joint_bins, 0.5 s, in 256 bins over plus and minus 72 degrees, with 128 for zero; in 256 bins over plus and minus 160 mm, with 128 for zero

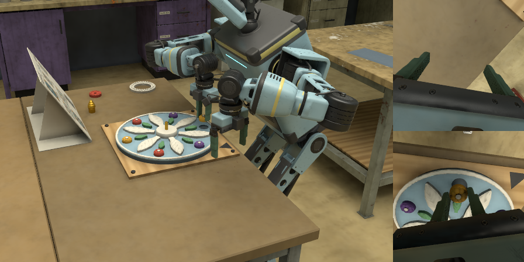R joints 114 4 -83 115 88 -98 91, 325 47 79, 1 -1 -100, -33 94 -1, 35. L joints 131 80 -89 118 -82 101 -34, 405 408 144, -1 0 -100, -96 -30 1, 110. Torso joints 382. Base. Camera 1001 1499 835, -36 -81 -46, -92 40 1

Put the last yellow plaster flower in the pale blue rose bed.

126 127 126 127 125 129 128 72 128 128 128 128 128 128 128 254 128 128 128 128
